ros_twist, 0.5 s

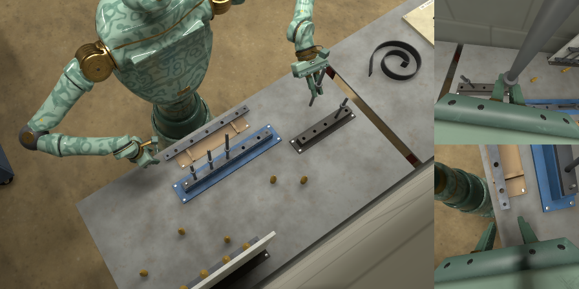R 298 -238 89, 0 34 -94, 100 0 0, 47. L 507 337 302, 76 -12 -64, -16 -99 -1, 11. Base. Camera 868 -253 1394, -33 17 -93, 55 83 -4

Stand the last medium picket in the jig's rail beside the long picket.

right_twist: {linear: {x: 0.000, y: 0.000, z: 0.000}, angular: {x: 0.00, y: 0.00, z: 0.00}}
right_gripper: {position: 0.047}
left_twist: {linear: {x: -0.035, y: -0.239, z: -0.045}, angular: {x: -0.02, y: 0.00, z: -0.48}}
left_gripper: {position: 0.000}
cmd_vel: {linear: {x: 0.000, y: 0.000}, angular: {z: 0.000}}
